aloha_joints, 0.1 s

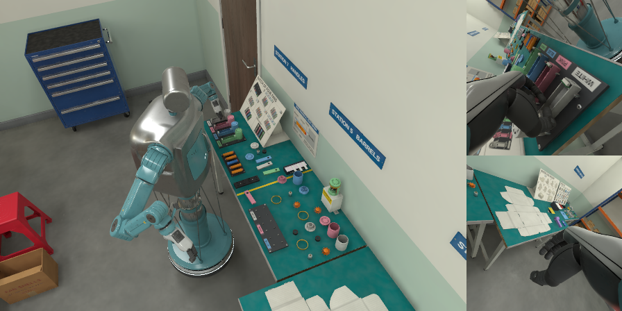R joints -21 50 63 132 59 -101 23, 287 -521 330, 1 0 -100, 91 -42 1, 38, tips 15 20 125, 21 73 125, 4 73 125. L joints -44 37 61 51 99 -89 -144, -4 638 35, 19 15 -97, -60 80 1, 6, tips 18 -31 106, 18 -59 108, 6 -44 65. Torso joints 397. Base. Camera 740 -1075 1536, -26 65 -71, 95 30 -7
[-0.769, 0.647, 1.070, 0.881, 1.725, -1.545, -2.511, 0.06, 0.018, -0.031, 0.106, 0.018, -0.059, 0.108, 0.006, -0.044, 0.065, -0.375, 0.869, 1.098, 2.306, 1.028, -1.764, 0.398, 0.40, 0.015, 0.020, 0.125, 0.021, 0.073, 0.125, 0.004, 0.073, 0.125, 0.397, 0.000, 0.000, 0.000]

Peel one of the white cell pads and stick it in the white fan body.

[-0.769, 0.647, 1.069, 0.881, 1.725, -1.545, -2.511, 0.07, 0.018, -0.032, 0.106, 0.017, -0.061, 0.109, 0.006, -0.045, 0.065, -0.375, 0.869, 1.098, 2.306, 1.028, -1.764, 0.398, 0.40, 0.015, 0.020, 0.125, 0.021, 0.073, 0.125, 0.004, 0.074, 0.125, 0.397, 0.000, 0.000, 0.000]
